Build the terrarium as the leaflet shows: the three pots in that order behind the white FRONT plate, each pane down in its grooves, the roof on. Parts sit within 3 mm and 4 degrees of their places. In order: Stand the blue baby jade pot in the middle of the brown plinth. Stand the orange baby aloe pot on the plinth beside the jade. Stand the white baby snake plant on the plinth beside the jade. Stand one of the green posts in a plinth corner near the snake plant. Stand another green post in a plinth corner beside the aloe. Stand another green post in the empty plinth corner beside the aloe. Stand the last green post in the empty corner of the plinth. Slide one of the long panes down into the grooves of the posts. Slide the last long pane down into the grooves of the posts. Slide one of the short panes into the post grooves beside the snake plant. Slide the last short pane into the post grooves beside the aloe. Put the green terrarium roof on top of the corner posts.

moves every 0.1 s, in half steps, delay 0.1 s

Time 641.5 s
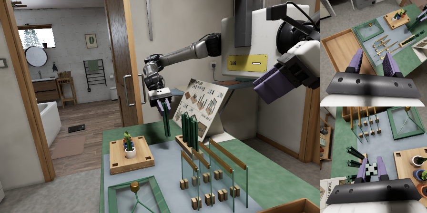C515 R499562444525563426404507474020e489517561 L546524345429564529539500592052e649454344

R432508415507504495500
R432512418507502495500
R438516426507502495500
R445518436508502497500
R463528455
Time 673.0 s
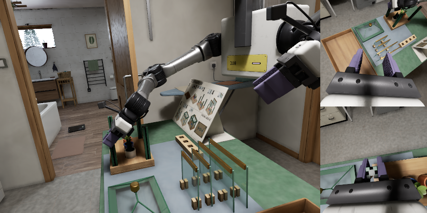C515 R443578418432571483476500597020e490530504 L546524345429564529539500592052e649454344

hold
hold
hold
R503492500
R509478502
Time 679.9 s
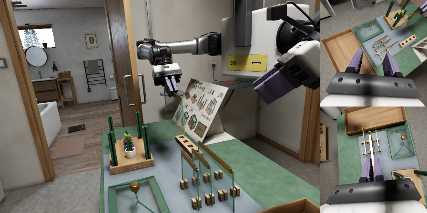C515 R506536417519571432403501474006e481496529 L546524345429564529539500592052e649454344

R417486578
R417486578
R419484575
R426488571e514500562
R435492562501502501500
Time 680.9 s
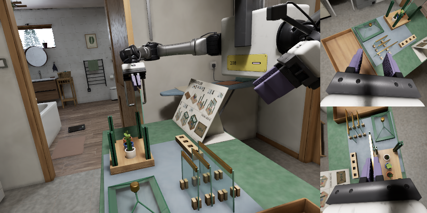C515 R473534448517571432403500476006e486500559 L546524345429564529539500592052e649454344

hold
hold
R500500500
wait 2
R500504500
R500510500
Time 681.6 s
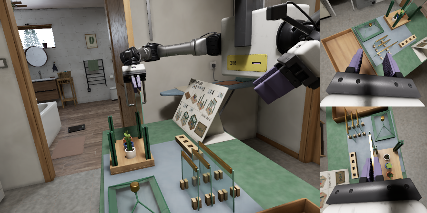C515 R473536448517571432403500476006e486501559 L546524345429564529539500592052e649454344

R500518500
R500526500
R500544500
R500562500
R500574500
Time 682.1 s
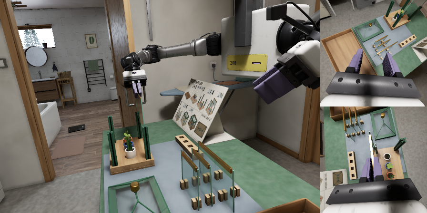C515 R473542448517571432403500476006e486503559 L546524345429564529539500592052e649454344

R500578500
R500578500
R500576500e503532494
R499568501e503528494
R499556501e501524490
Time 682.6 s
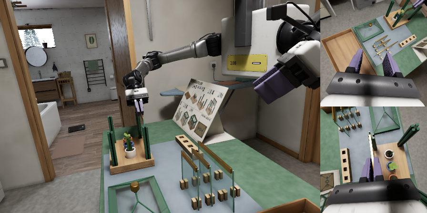C515 R474563448517571432403500476006e487513557 L546524345429564529539500592052e649454344

R500538500e503518497
R500522500e500508494
R500510500
hold
R500502500500500500500
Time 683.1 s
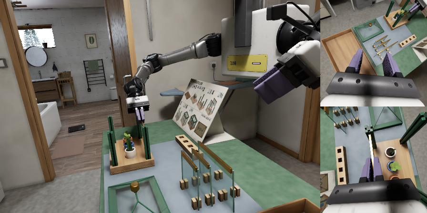C515 R473570448517571431403500476006e487516556 L546524345429564529539500592052e649454344

hold
R500502500500500500523
hold
hold
hold
hold
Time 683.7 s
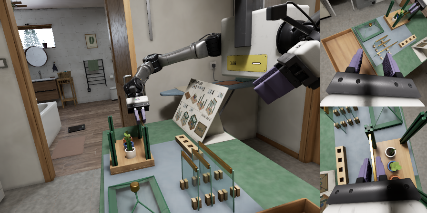C515 R473571448517571431403500476020e487517556 L546524345429564529539500592052e649454344

hold
R500498503
R499488507
R499474510
R509458502
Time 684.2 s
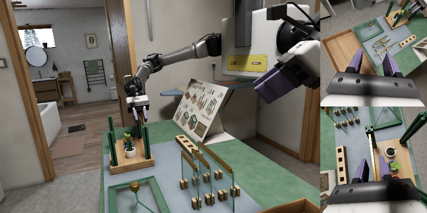C515 R473569449517571431403500476029e487516556 L546524345429564529539500592052e649454344

R525452488
R545468460500498500500
R562490432
R573504415
R573504415e483494421
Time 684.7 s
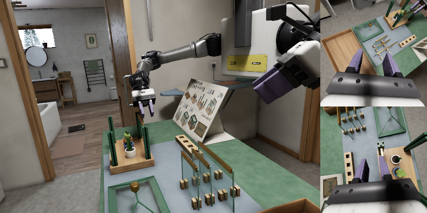C515 R483562440518571432403500475029e485512553 L546524345429564529539500592052e649454344

R573506418500498497500e487498417
R572504417e491502413
R572504417e495506411
R572504417e499508412
R572506419e505512409
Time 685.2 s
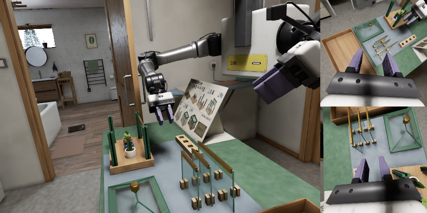C515 R502563418519571432403501474029e482512531 L546524345429564529539500592052e649454344

R572506417500498500500e510512406
R572504417
R572504417
R573504418501500499500
R572508419
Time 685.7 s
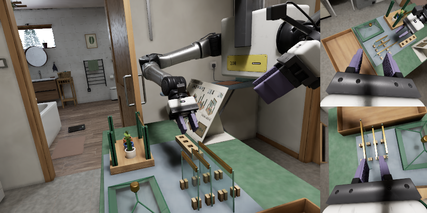C515 R520565397520571432404502473029e486516507 L546524345429564529539500592052e649454344

R561518425e535520418
R546532436e536524432
R528544455e531528452
R516548468e526530469
R508546480e519528482
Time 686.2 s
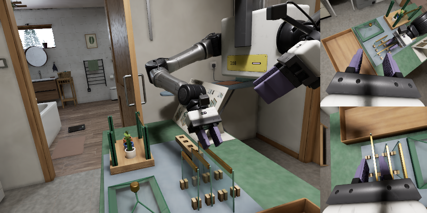C515 R533572381521571433404502473029e494522488 L546524345429564529539500592052e649454344

R502534486e514520488
R501518493e507510493
R500506497
hold
hold
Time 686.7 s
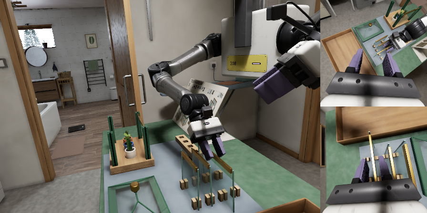C515 R533578378520571433404502473029e497526484 L546524345429564529539500592052e649454344

R500500500499498499472
hold
R497500500500500500500
hold
hold
hold
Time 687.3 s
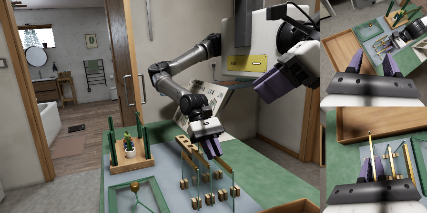C515 R533578378521571432404503473008e497526484 L546524345429564529539500592052e649454344

hold
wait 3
R500486500
R500470500
R499454499
R497444500
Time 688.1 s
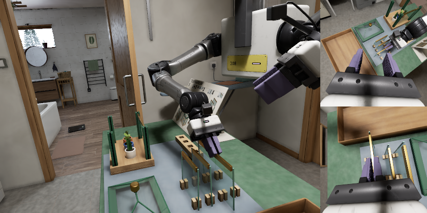C515 R533575378521571432404502473006e497525484 L546524345429564529539500592052e649454344

R492426506
R483410509e479440511
R474398517
R467396521
R463396526
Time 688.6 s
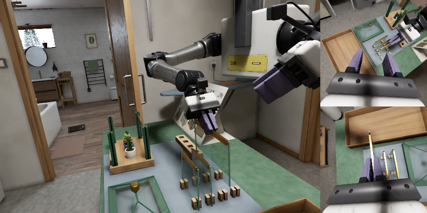C515 R531558379521571432404502473006e492513487 L546524345429564529539500592052e649454344

R460398526500502500500
R452404532
R441416541
R425436548499500501500
R416456556e479478570 Le500500500
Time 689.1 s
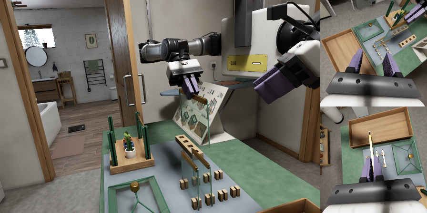C515 R519531388520571432404502474006e486499498 L546524345429564529539500592052e649454344

R409478560
R408490562501502501500
R406500563
R406500563
R405500565
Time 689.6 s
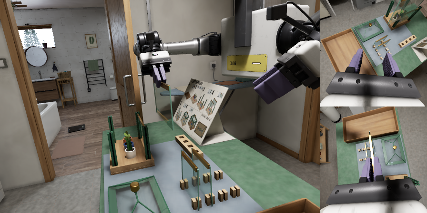C515 R496524403519571432403501474006e482498516 L546524345429564529539500592052e649454344

R406500563499502501500
R406500563
R406500563
R406502563
R406506563
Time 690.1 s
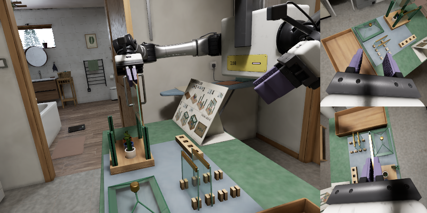C515 R472524420518571432403501475006e481502530 L546524345429564529539500592052e649454344

R406510563
R409512560500502500500
R419520556
R432524547
R452532532
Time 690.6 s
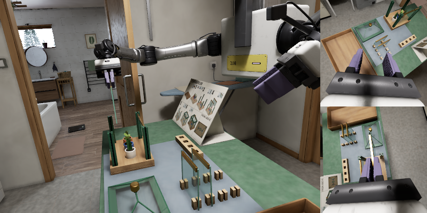C515 R449527435518571431403501476006e482505537 L546524345429564529539500592052e649454344

R472538518
R489532506
R496522502
R500510500
hold
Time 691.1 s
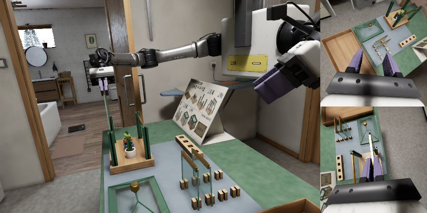C515 R442535440518571431403501476006e482509537 L546524345429564529539500592052e649454344

hold
hold
hold
R500504500500500503500
R500510500
R500518500
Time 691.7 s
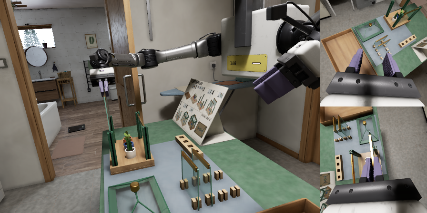C515 R442536440517571431403500476006e482509537 L546524345429564529539500592052e649454344

R500526500e501508501
R500546500e501516499
R499564501e504528498
R500574500e507536498
R500576500e507536495
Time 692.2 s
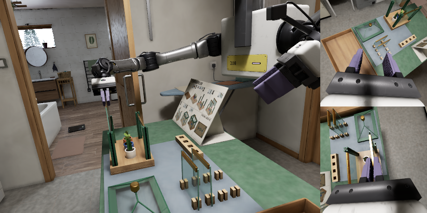C515 R442547440517571431403499476006e483513537 L546524345429564529539500592052e649454344

R500576500e507536493
R500576500e508536491
R500568500
R500556500
R499538501
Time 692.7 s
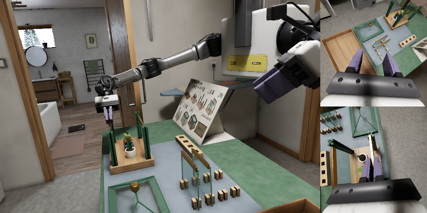C515 R442565440517571431403500476006e485523535 L546524345429564529539500592052e649454344

R499524501
hold
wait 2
R500502500500500500523
hold
hold
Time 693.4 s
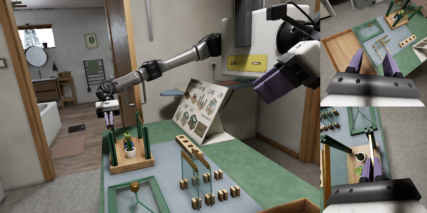C515 R442570440517571431403500476006e485525534 L546524345429564529539500592052e649454344

hold
hold
hold
R500492503
R498480509
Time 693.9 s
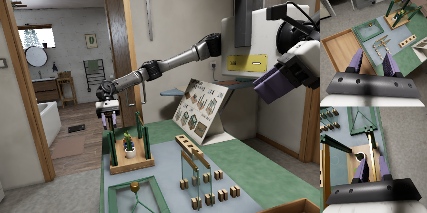C515 R442570440517571431403500476029e485526534 L546524345429564529539500592052e649454344

R505464510
R519450504
R543454483501500499500
R568474456503498500500
R584492436503498500500
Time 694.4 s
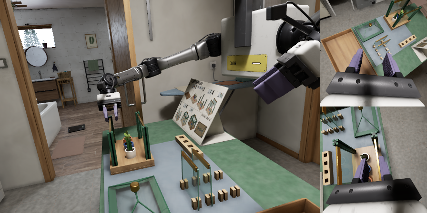C515 R446562440517571431403500476029e485521539 L546524345429564529539500592052e649454344

R589498430503498500500
R588498431
R588496431503498500500e494486456
R586498430
R588498429503500500500
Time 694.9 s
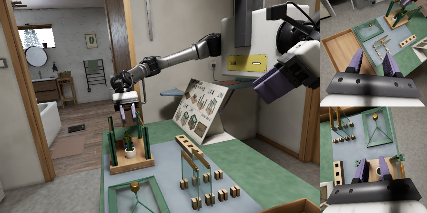C515 R468560424517573434403500475029e484519532 L546524345429564529539500592052e649454344

R588500431503500500500
R588500431503498500500
R588502431503498500500
R588506431503498500500
R588510431503500500500
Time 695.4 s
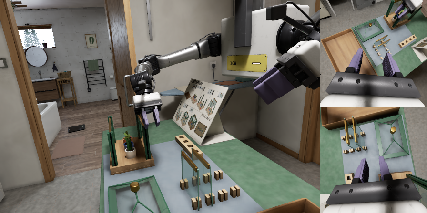C515 R490560406518574436403501474029e484517517 L546524345429564529539500592052e649454344

R587514433503500500500e518498421
R585514432503498500500e522500420
R585516432503498500500e528504420
R578524436e532512424
R566536444503500500500
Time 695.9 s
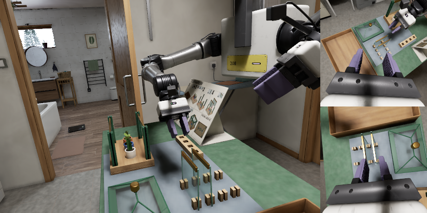C515 R512564388519576438404502473029e489518496 L546524345429564529539500592052e649454344

R545548454
R527552465
R512548475
R505540483
R501526490
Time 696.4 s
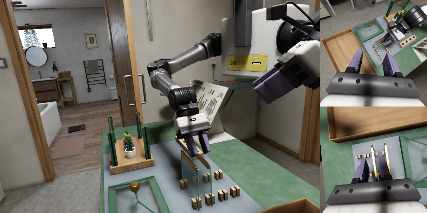C515 R523575377519577439404502473029e497524484 L546524345429564529539500592052e649454344

R501512496
hold
hold
hold
R500500500500500500472
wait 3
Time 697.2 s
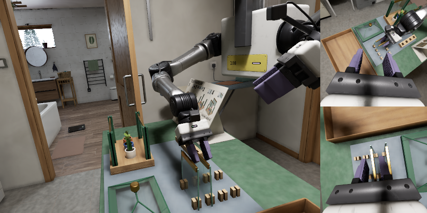C515 R523578376519577439404502473029e499526482 L546524345429564529539500592052e649454344

hold
hold
hold
hold
hold
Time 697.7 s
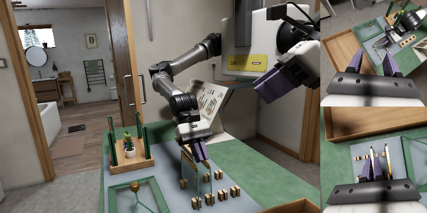C515 R523578376519577439404502473006e499526482 L546524345429564529539500592052e649454344

hold
R500486500
R499472499
R497454500
R497444500
R497426500500508500500
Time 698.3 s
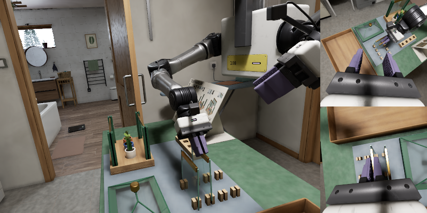C515 R523572376519577439404502473005e498523482 L546524345429564529539500592052e649454344

R497410497500518500500
R497404497500528500500
R496408499499534501500
R493412502499538501500e493438496
R487418505500538500500
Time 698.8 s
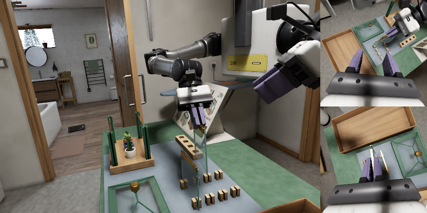C515 R522552375508577436400502490005e494511483 L546524345429564529539500592052e649454344

R481426509500538500500
R474438517500540500500
R464450524501540501500
R455462532501538501500
R442474539500538500500
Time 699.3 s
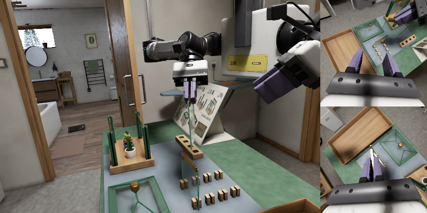C515 R515533379483577438404501528005e493499483 L546524345429564529539500592052e649454344

R435484546500538500500
R427492552501540501500
R426496554501540501500
R423500557500540500500e483488542
R423500557500538500500e485488540
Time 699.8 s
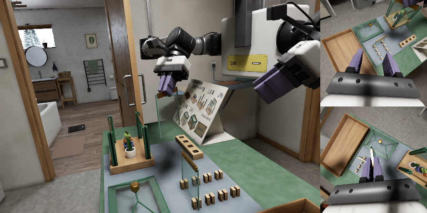C515 R498530392463577448419501559005e489496492 L546524345429564529539500592052e649454344

R423500557501538501500
R423500557501538501500
R426502557501540501500
R426500560500540500500
R424498558500538500500
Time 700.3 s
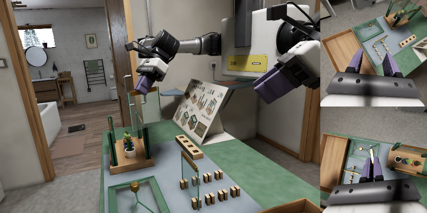C515 R478530407447577464444500583005e485495502 L546524345429564529539500592052e649454344

R427500555500538500500
R434500551501534501500
R445506545501530501500
R457516534500522500500
R473530521500514500500
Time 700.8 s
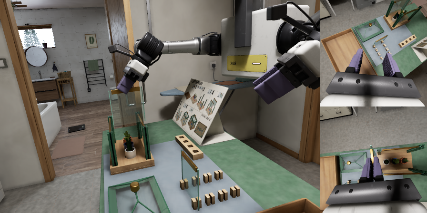C515 R462531420438577481471500596005e483495509 L546524345429564529539500592052e649454344

R488528510500508500500
R496520504
R500510500
Re501494499
hold
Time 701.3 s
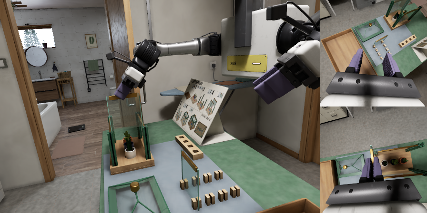C515 R459536422438577484476500597005e483498511 L546524345429564529539500592052e649454344

hold
hold
hold
R500504500
R497508500
R499518501
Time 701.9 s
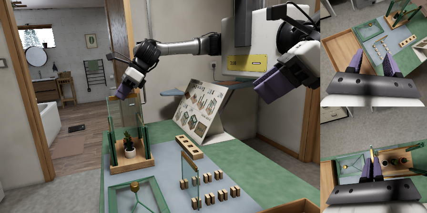C515 R459537422438577484476500597005e483497511 L546524345429564529539500592052e649454344

R500528500
R500546500
R500562500
R500574500
R500576500
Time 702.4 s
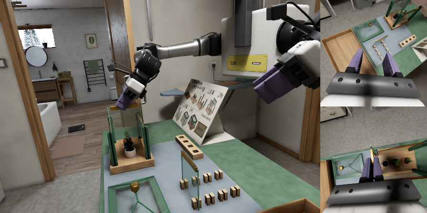C515 R459548422438577484476500597005e483503510 L546524345429564529539500592052e649454344

R500576500
R500576500
R503568500
R501556501e505526494
R500538500e504516493
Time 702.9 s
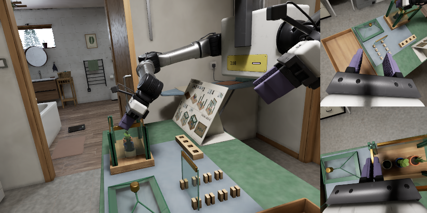C515 R459566422438577484476500597005e485514509 L546524345429564529539500592052e649454344

R500522500e503510494
R500510500501500499500e501504499
hold
hold
hold
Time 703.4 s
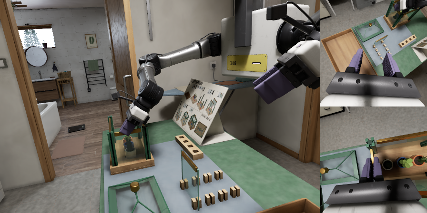C515 R459571422438577485476500597005e485516508 L546524345429564529539500592052e649454344

R500500500500500500523
hold
hold
hold
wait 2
R503494500
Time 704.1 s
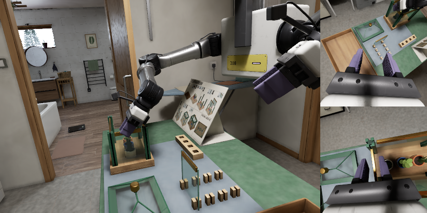C515 R459571422438577485476500597028e485516508 L546524345429564529539500592052e649454344

R509482502
R520466499500494500500
R532452492500486500500
R542456479500476500500
R545476468501468501500
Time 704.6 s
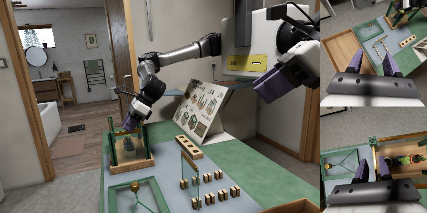C515 R462566422438577483473500596028e484513510 L546524345429564529539500592052e649454344

R544498461501462501500
R542504460500460500500
R542504460500460500500e501494490
R542502460500462500500e501490490
R542502460500462500500
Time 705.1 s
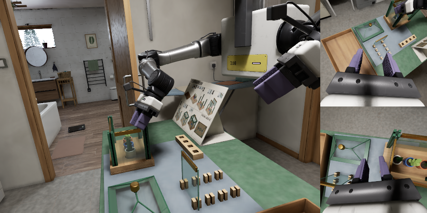C515 R474562412447577464443499582028e484511508 L546524345429564529539500592052e649454344

R541504462500460500500
R542506463500460500500
R542504463500460500500
R544504461500460500500
R542502460500462500500
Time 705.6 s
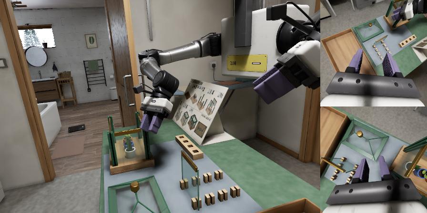C515 R484563403460577450420498560028e485510504 L546524345429564529539500592052e649454344

R544504461500462500500e506490476
R542504463500460500500
R542504463500460500500
R542502463500462500500
R544502464500462500500
